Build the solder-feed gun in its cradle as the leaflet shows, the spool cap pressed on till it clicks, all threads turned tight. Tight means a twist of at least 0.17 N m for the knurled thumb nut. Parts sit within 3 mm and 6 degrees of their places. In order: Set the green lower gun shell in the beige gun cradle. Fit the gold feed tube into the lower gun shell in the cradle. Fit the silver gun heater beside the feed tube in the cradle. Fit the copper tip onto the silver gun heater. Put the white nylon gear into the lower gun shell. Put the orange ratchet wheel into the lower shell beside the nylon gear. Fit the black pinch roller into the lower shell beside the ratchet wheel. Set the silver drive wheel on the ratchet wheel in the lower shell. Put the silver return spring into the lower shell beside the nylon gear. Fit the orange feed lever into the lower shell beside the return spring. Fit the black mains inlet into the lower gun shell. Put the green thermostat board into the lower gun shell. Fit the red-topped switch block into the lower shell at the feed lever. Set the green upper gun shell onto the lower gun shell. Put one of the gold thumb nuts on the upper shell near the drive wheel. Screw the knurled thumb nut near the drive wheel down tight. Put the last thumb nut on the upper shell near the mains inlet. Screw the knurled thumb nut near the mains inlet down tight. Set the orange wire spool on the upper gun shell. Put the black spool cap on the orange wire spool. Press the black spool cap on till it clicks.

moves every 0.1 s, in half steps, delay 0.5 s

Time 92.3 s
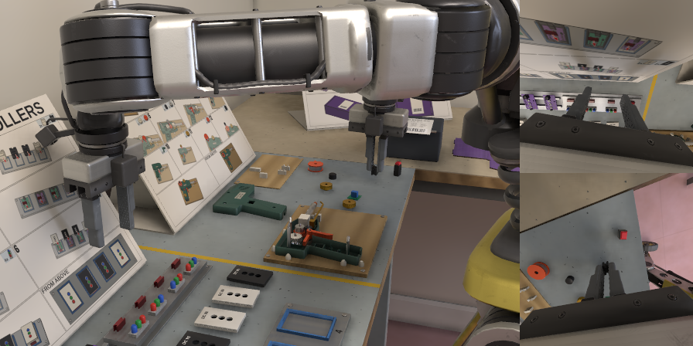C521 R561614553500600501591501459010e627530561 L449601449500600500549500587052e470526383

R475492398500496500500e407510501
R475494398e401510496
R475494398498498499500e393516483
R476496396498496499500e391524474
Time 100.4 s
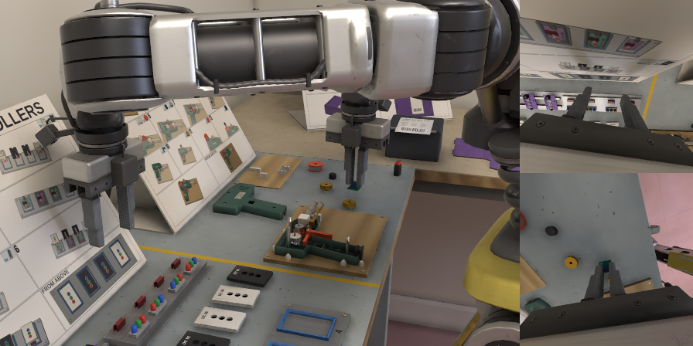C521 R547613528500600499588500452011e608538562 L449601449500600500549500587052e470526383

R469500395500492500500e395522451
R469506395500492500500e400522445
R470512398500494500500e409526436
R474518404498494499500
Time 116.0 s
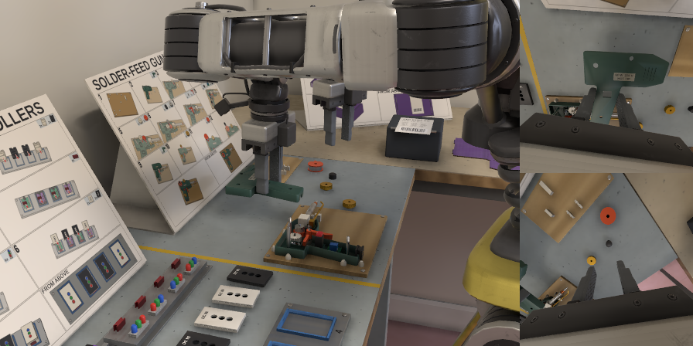C521 R542601552500600500576500566038e611531563 L508606503499600501549500587037e481531439

L546508424499500502500
L530524454
L510536483
L501526498
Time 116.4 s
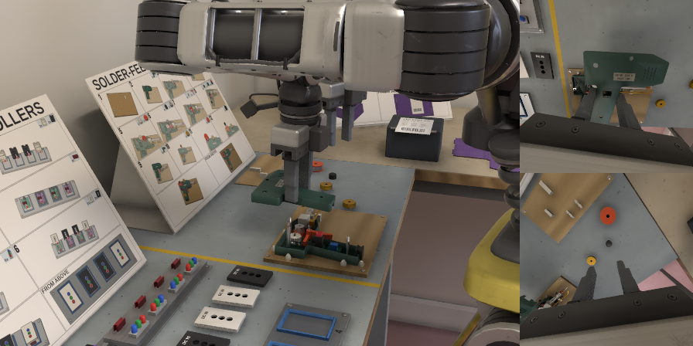C521 R542601552500600500576500566038e611531563 L520603484499600501550499587037e476528430

hold
hold
L500500500
hold
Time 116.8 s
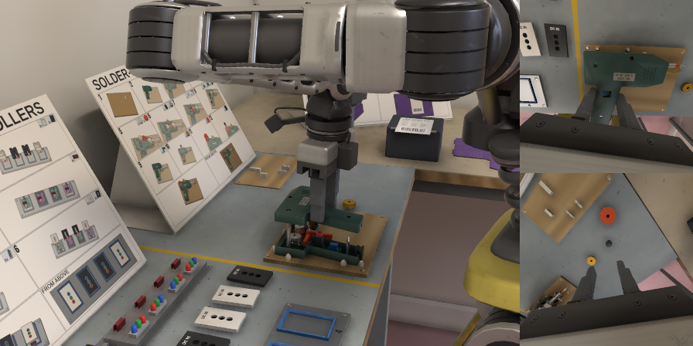C521 R542601552500600500576500566038e611531563 L527607473498600501550500587037e475531428

hold
L502502501501500498500
L501504503
L499510502
L500518500
L500520500
L500518500
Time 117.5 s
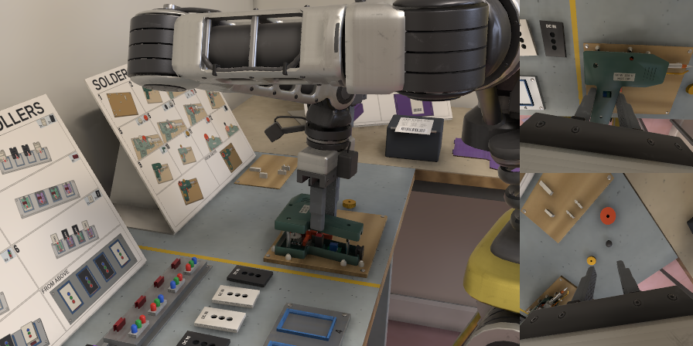C521 R542601552500600500576500566038e611531563 L527608473499600501550500587037e475532428

L500516500
L500514500e503504503
L500512500e501500503
L500508500
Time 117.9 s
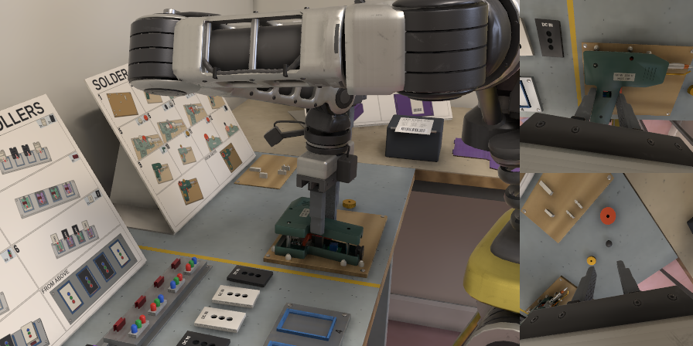C521 R542601552500600500576500566038e611531563 L527611474499600501550499587037e475534428

L500504500
hold
hold
L500502500500500500510
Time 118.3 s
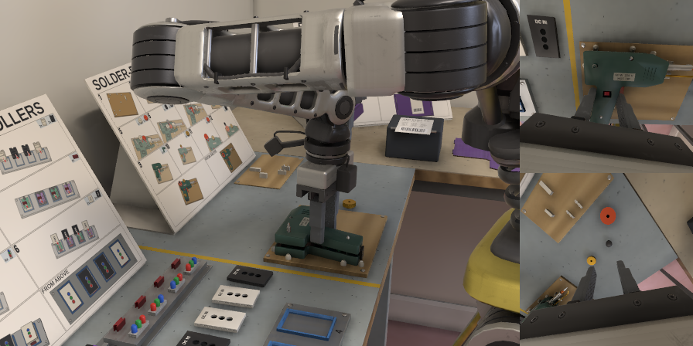C521 R542601552500600500576500566038e611531563 L527615474499600501550499587037e476535429

L500502500500500500504
hold
hold
hold
hold
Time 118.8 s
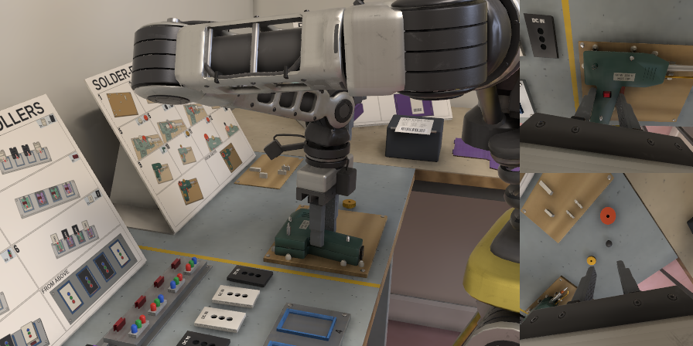C521 R542601552500600500576500566038e611531563 L527615474500600501550500587037e476536429

hold
hold
R488512483500484500500 L500472500
R476528467500470500500 L499448497500496500500
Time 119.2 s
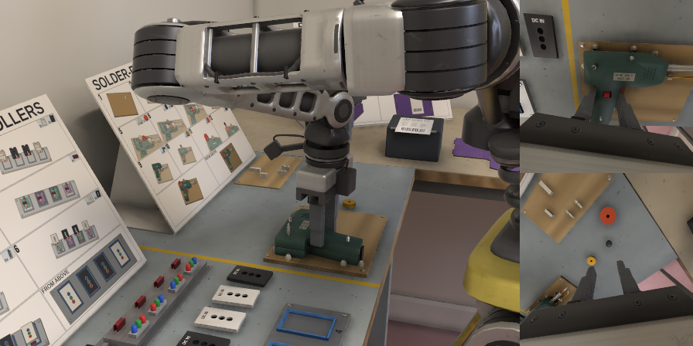C521 R542601552500600500576500566038e611531563 L527616474500600500550500587041e476536429

R470550460500464500500 L484448486500484500500
R471566462500466500500e453520496 L471458473500470500500
R482562476500472500500e465520495 L461468464500464500500
R493546490499478502500 L458478458500462500500
R500526496499488502500 L456486457500462500500
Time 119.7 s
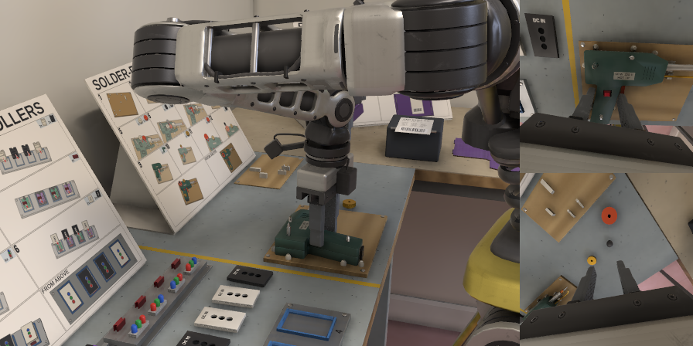C521 R540603550500600500570500572038e608532563 L527612474499600501550500587041e475533428

L456488457498464499500
L454490457498464499500e492484432
L454492457500464500500
L454494457500464500500
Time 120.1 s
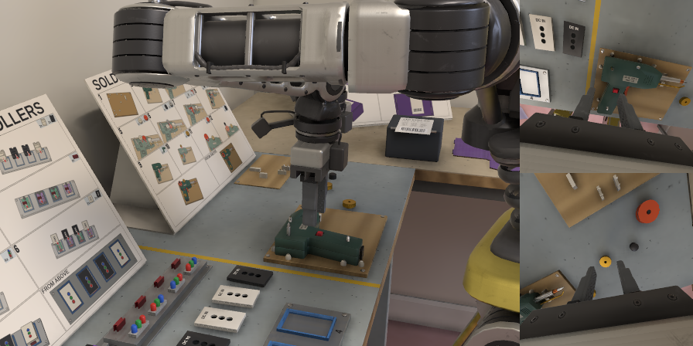C521 R535616543500600500551500586038e600537562 L520603467499600501529499596041e471528416

L453496454500464500500
L455496455498462499500
L454496457497462501500
L454496457499464502500
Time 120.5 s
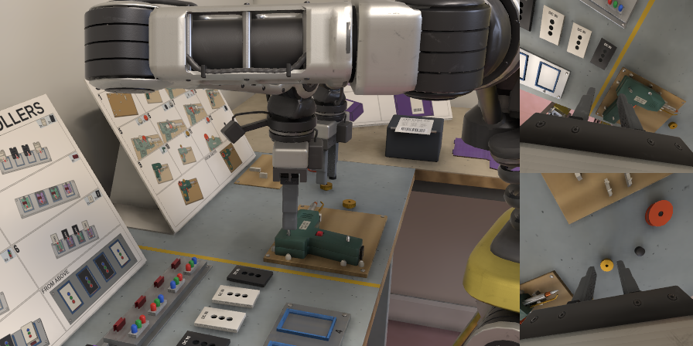C521 R535618543500600500548500588038e600537562 L510600458500600501501499600041e469526399

L454498457500464500500
L454500457500464500500
L452500456500464500500
L455502455500464500500e523496445
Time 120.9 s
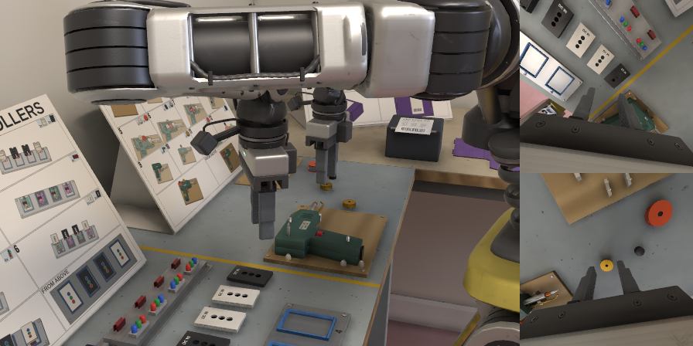C521 R535618543500600500548500587038e600537562 L500599448500600500472500596041e470525383

L456504457500464500500
L460504464500464500500
L466504469498462499500
L476506476498462499500
